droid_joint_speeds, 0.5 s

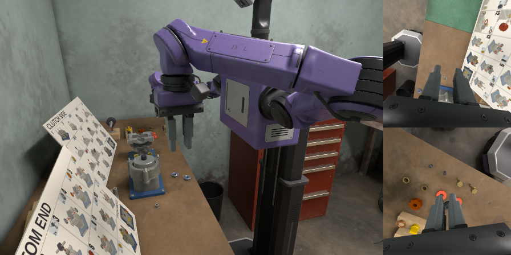R joints 144 113 48 106 -59 -130 8, 356 -561 121, 0 0 -100, -60 80 0, 11. L joints 153 68 49 112 -21 -125 -4, 420 328 318, 0 0 -100, 100 7 0, 26. Torso joints 784. Base. Camera 520 808 534, -24 -91 -34, -97 26 -1

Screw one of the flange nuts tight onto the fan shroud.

[0.01, 0.00, -0.01, -0.02, 0.00, 0.01, -0.03, 1.00, 0.00, 0.00, 0.00, 0.01, 0.00, 0.00, 0.01, 0.73, 0.000, 0.000, 0.000, 0.469]
